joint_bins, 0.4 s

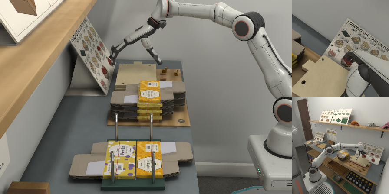R joints 42 33 62 9 73 -70, 666 -390 106, -1 6 -100, 100 0 -1, 136, tips 21 -42 160, 30 173 159, 6 174 160, -18 174 155, -41 170 127. Torso joints 273. Base. Camera 622 1372 759, 0 -91 -42, -100 0 1

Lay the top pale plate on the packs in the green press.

131 134 127 132 125 123 255 128 128 128 128 128 128 128 128 128 128 128 128 128 128 128 128 128 128 128
